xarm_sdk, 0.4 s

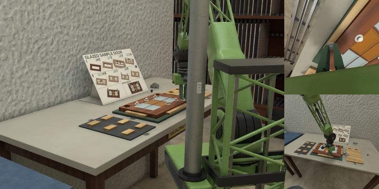R 658 10 41, 1 0 -100, -9 100 0, 12. Base. Camera -949 508 497, 95 -17 -25, -17 -99 0
arm.set_servo_cartesian([657.6, 9.9, 41.3, -179.7, 0.3, -174.8])
arm.set_gripper_position(99)
base.move(0.0, 0.0, 0.0)

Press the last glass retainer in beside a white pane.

arm.set_servo_cartesian([618.7, 93.9, 44.8, -180.0, 0.2, -174.8])
arm.set_gripper_position(1)
